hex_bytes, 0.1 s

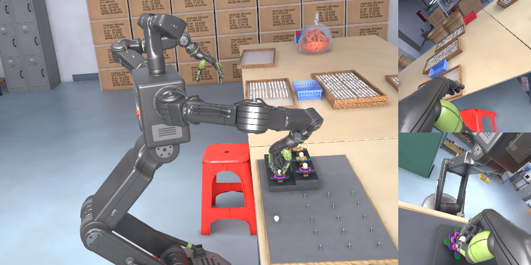R 223 744 1528, 0 100 0, -89 0 46, 4, tips 20 39 123, 20 60 126, 4 56 124, -12 53 122, -28 55 110. L 1 561 2231, 0 100 0, -98 0 -21, 96, tips 15 12 123, 21 -106 124, 4 -106 125, -13 -107 122, -28 -104 102. Base. Camera 815, -3 35 94, 100 9 0

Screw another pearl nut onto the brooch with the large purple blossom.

800800800800800800FFF7E97EE80D807813811800800800800800800800800800800800800800800800000800800800800800800800800800800800800800800800800800800
